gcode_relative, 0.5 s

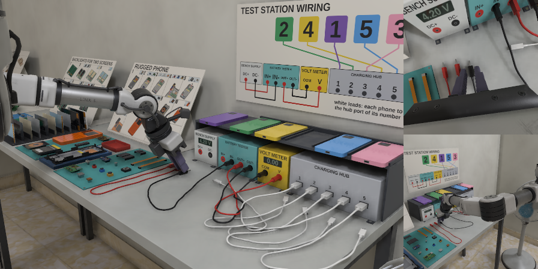R 846 74 26, 46 -20 -87, -39 -92 0, 18. Camera -11 -479 407, 84 47 -27, 49 -87 -1

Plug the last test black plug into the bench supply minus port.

G91 G1 X0.4 Y-0.1 Z-9.7 A0.0 B0.1 C-0.5 S18.2
